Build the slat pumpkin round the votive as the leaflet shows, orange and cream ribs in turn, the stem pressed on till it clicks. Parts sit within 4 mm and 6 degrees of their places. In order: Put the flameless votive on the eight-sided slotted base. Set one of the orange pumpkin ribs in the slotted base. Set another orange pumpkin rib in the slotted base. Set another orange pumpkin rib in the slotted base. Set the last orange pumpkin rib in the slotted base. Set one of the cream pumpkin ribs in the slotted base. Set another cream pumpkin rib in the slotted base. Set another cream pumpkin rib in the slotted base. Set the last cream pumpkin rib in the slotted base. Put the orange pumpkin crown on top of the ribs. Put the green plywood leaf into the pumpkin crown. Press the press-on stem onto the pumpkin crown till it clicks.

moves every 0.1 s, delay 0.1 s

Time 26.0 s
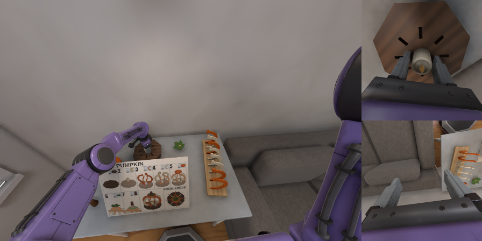C544 R629571299500600500401500487094e549513272 L438687370500600500439500579050e429592297 E493543

L501467497500501500500
L504453494
L510442487500503500500
L517437479500504500500
L522438472499505500500
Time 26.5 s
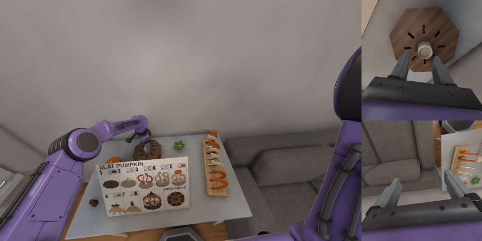C544 R629571299500600500401500487094e549513272 L440670367499600501440499580050e425574297 E493543

L525442469499506499500
L523451471499505499500
L520459475499505500500e497462483
L515469481499504500500
L512476486
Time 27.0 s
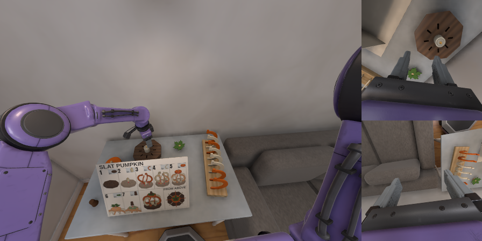C544 R629571300500600500401500487094e549513273 L450647355500600501447499585050e423547290 E493543

L507486492
hold
L501499498
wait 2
E501500
E516505
